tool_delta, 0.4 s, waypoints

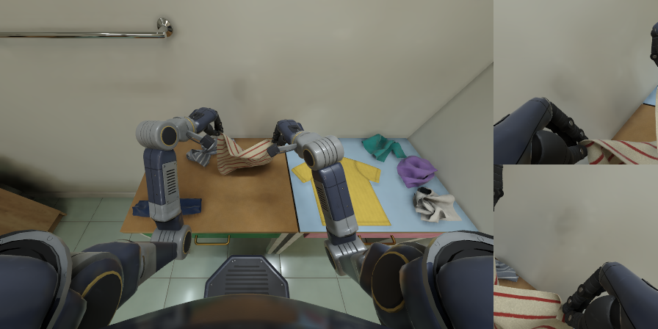R 108 436 416, -16 92 37, -14 -39 91, 0, tips 15 40 125, 24 46 124, 6 51 126, -10 43 56, -22 42 51. L -102 407 434, 22 91 35, -35 41 -84, 0, tips 16 -41 125, 24 -50 126, 6 -44 124, -10 -43 56, -22 -42 51. Base. Head 0 54. Camera 1447, 0 82 58, 100 0 0

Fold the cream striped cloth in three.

R492515460487503496500t501510497i499497499m500494497r500500500l500500500 L506499473513497489500t499489495i498507498m500502499r500500500l501501501 B500500500 E499500
